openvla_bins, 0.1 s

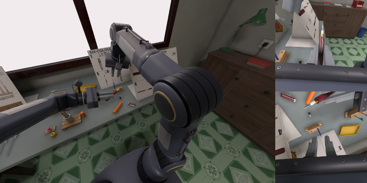R -126 -97 521, -30 51 80, -94 1 -35, 18. L -148 19 512, 88 -10 47, 42 64 -64, 12. Base. Camera 527, 0 -70 -71

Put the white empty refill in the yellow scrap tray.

133 131 117 125 133 149 42 128 128 128 128 128 128 0 128 128 128
